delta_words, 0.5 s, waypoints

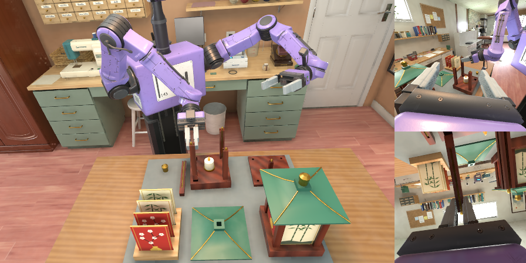R -51 530 614, 2 34 -94, 100 0 2, 17. L 249 417 772, -85 6 -52, -49 24 83, 94. Base. Camera 733, -4 61 79, 100 7 0

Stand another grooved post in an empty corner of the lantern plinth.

R down 7 away 2 close 17 L right 0 B500500500
